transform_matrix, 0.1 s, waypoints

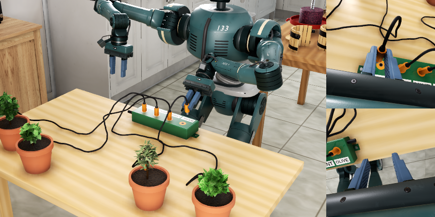R 382 -266 929, 9 0 -100, 0 -100 0, 44. L 393 75 882, 83 0 -56, 0 -100 0, 16. Base. Camera 1691 837 1613, -74 -50 -44, -56 83 1
right matrix: 0.996 -0.004 0.093 0.382 -0.003 -1.000 -0.003 -0.266 0.093 0.003 -0.996 0.929; gripper: 0.044
left matrix: 0.562 -0.001 0.827 0.393 -0.004 -1.000 0.002 0.075 0.827 -0.004 -0.562 0.882; gripper: 0.016
base: 0.000 0.000 0.000

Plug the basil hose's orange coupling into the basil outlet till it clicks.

right matrix: 0.996 0.000 0.094 0.382 0.000 -1.000 -0.001 -0.266 0.094 0.001 -0.996 0.929
left matrix: 0.490 0.001 0.871 0.393 -0.003 -1.000 0.002 0.066 0.871 -0.003 -0.490 0.879; gripper: 0.000
